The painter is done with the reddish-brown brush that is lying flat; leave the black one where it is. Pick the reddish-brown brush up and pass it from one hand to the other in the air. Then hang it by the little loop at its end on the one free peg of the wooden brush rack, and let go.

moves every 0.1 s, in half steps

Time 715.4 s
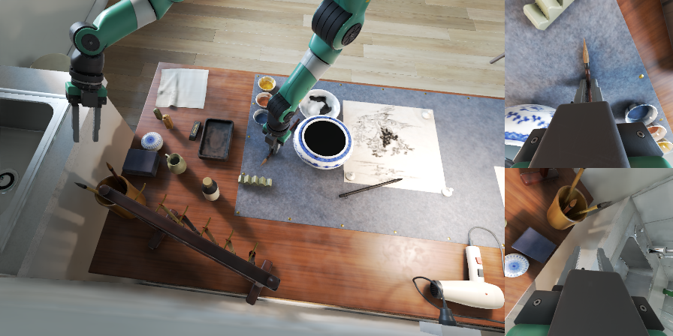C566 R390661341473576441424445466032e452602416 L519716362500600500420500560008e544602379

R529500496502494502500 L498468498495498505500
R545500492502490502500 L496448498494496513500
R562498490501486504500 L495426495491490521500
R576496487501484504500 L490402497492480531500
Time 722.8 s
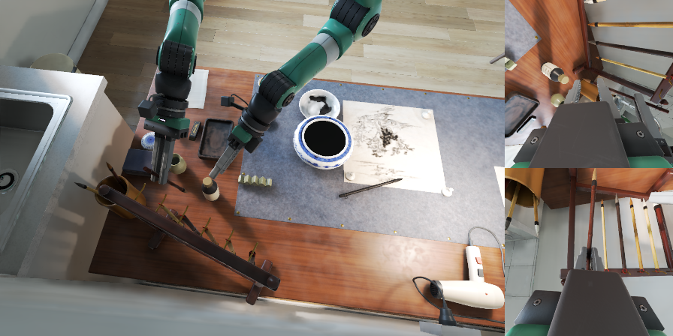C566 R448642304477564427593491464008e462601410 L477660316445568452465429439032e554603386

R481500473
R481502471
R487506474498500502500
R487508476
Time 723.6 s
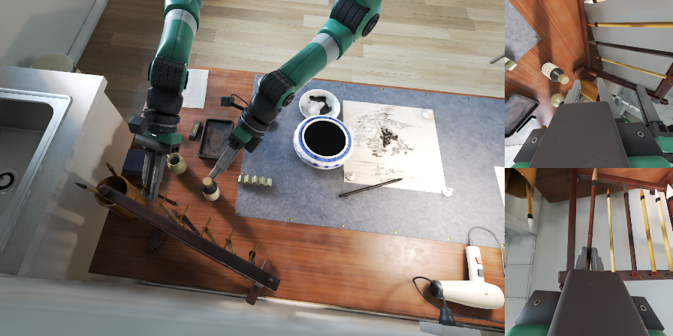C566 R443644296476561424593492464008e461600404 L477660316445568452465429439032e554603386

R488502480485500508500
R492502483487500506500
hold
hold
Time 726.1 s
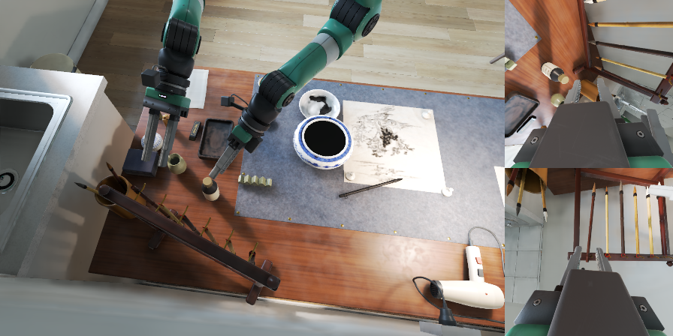C566 R448632311474553420593493465028e462603421 L477660316445568452465429439032e554603386

hold
hold
hold
hold
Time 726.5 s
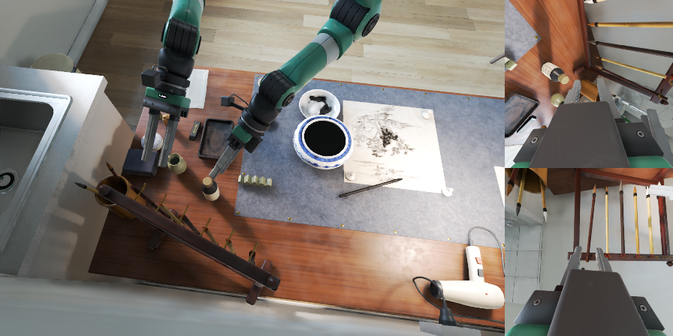C566 R448632311474553420593493465028e462603421 L477660316445568452465429439032e554603386

hold
hold
hold
hold
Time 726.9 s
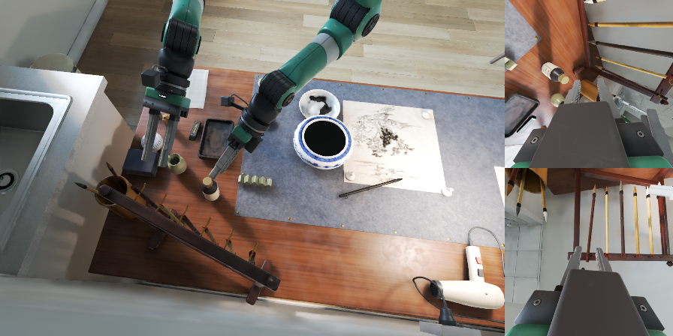C566 R448632311474553420593493465028e462603421 L477660316445568452465429439032e554603386

done
